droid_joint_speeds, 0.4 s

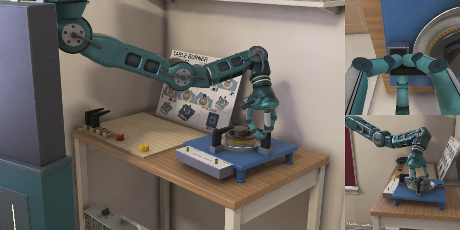R joints 40 60 45 -39 -104 -91, 481 -424 129, 7 -1 -100, 75 66 4, 9, tips 0 -9 149, 7 4 151, -19 11 153. Torso joints 715. Base. Camera -923 -949 646, 81 50 -29, 52 -85 0

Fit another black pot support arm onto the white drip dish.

[0.00, 0.01, -0.03, 0.00, 0.02, 0.02, 0.97, 0.000, -0.027, 0.007, 0.030, 0.018, 0.010, -0.021, 0.012, 0.008, 0.000, 0.000, 0.000, 0.000]
